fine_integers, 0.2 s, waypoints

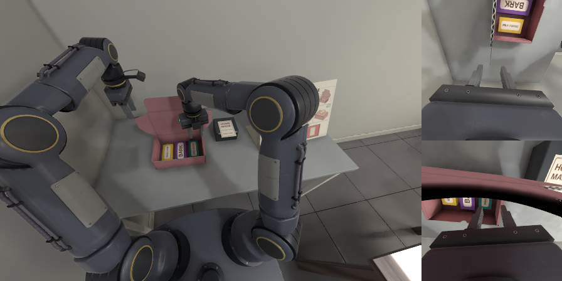R 473 -21 133, 0 0 -100, 15 -99 0, 40. L 550 229 238, 1 3 -100, -100 4 -1, 40. Base. Camera 47 -13 623, 61 -11 -79, -18 -98 0
47320,-2146,13256,31280,2394,-39,3994,54984,22860,23796,-21598,22421,284,4028,0,0,0

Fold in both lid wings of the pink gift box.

47417,-3821,14887,30969,4976,-51,3994,54982,22858,23803,-21597,22419,281,4028,-4,-7,0
